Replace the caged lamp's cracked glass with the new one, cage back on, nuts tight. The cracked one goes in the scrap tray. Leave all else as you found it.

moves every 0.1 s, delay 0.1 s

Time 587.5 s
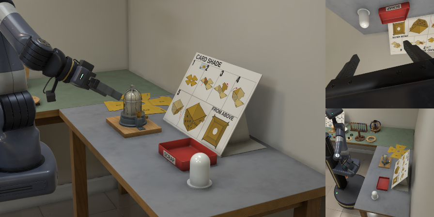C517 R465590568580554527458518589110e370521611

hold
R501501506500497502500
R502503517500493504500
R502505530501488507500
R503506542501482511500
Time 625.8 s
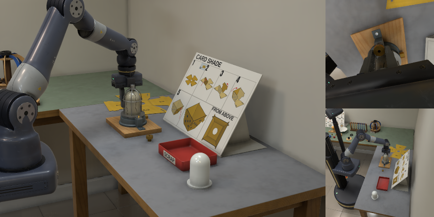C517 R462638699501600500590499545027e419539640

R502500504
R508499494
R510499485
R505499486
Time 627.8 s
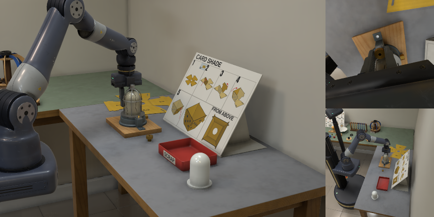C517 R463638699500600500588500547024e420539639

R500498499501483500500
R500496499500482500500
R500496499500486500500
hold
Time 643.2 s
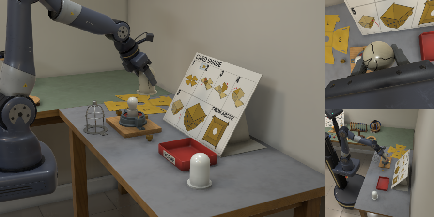C517 R489606661547583532556500417057e400519600

R529513453499513500500
R528516454499512500500
R527518455500512499500
R527521456500512499500
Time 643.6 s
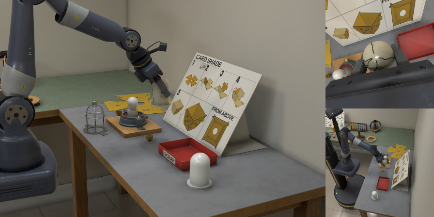C517 R502612641551583523540501408057e407520600

R527522456499512500500
R526523457499511500500
R525525458500510500500
R523528462500509499500
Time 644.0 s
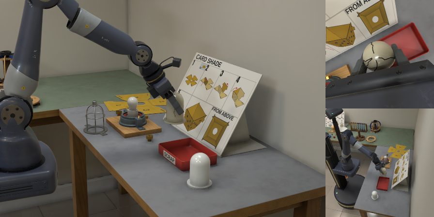C517 R514622622554583513524500403057e418524598

R518529469499507499500
R511527480499505500500
R505521491
R501511497
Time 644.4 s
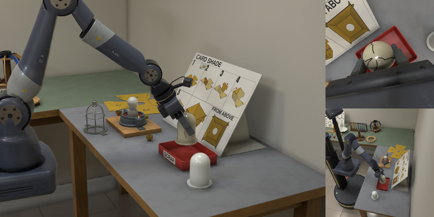C517 R522634611555583508515500401057e428528598

R499503499
hold
hold
R499508500
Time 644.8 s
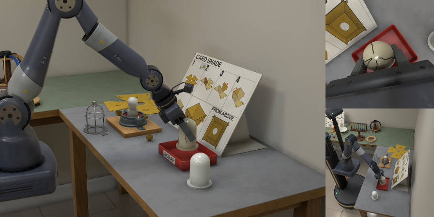C517 R522636611555583508514500401057e429528598

R499516500
R500517500
R500514499
R499512499
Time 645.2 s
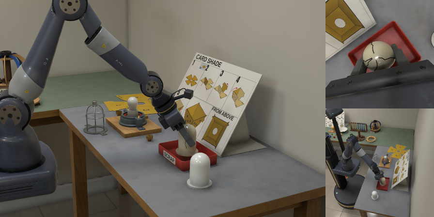C517 R522642611555583508515500401057e434531598

R499510500
R499506500
hold
hold
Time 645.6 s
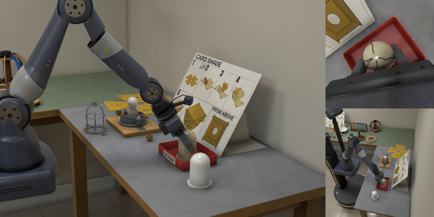C517 R522645611555583508514500401057e436532599

R499499500
hold
hold
hold
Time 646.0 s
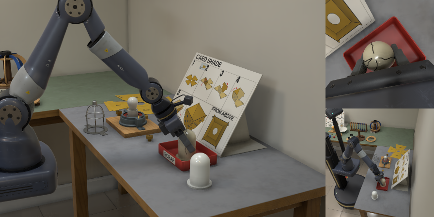C517 R522645611555583508514500401057e435532599

R500500499500500500511
hold
hold
hold
R497496500500500500517
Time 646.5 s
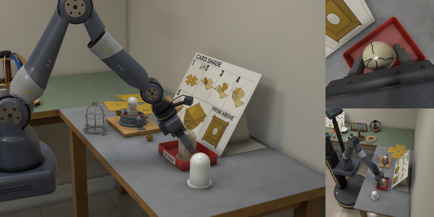C517 R522646611555583508514500401068e436532599

R492489499
R486482497
R483476496
R482473491500502500507
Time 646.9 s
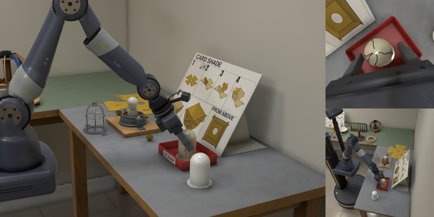C517 R518640610555583508514500401085e428528597

R484472478501505499500
R487475465500507499500
R491480455500510500500
R494483450500512500500
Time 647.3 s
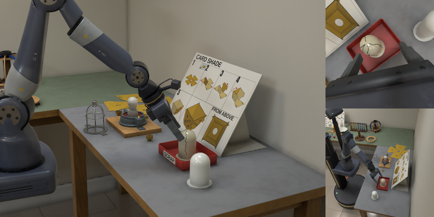C517 R511629599557582503506500400092e416522592

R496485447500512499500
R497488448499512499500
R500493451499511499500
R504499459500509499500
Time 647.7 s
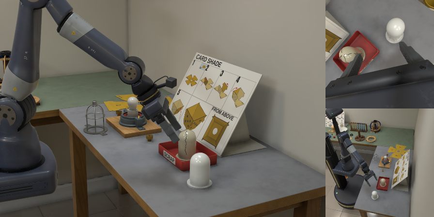C517 R510623576557582493488500401092e412521588

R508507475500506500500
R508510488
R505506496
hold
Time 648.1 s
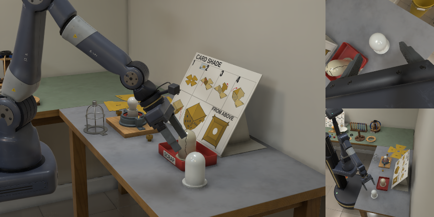C517 R513625567557582489481501402092e417523585

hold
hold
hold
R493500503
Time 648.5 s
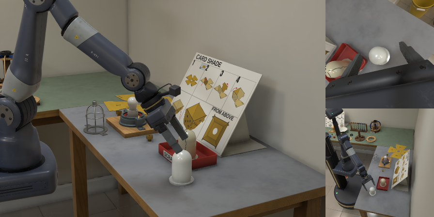C517 R513625566557581489481500402092e417523585

R486500507500499500500
R480500511
R478500513500498500500
R480500511
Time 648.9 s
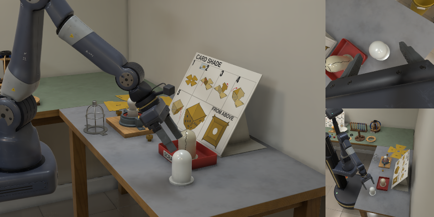C517 R507626570557581490482500402092e411521587

R485500507500499500500
R492501504
hold
hold
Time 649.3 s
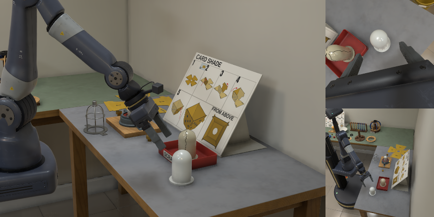C517 R502626573558581491484500401092e408520588

hold
R505506499500500500482
R510515498
R516523497
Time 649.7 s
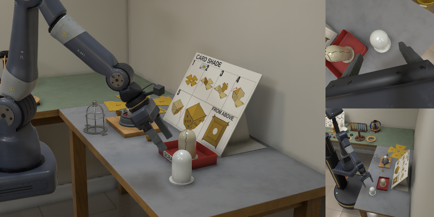C517 R504629572557581491484500401080e412521587

R520527496
R521529496
R520528496
R516522497
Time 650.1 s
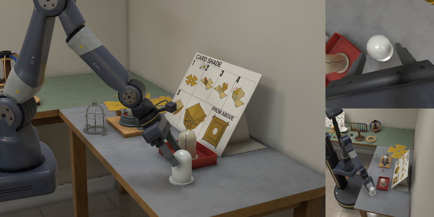C517 R513642571557581491484500401074e428528585

R511516498
R505508499
hold
hold
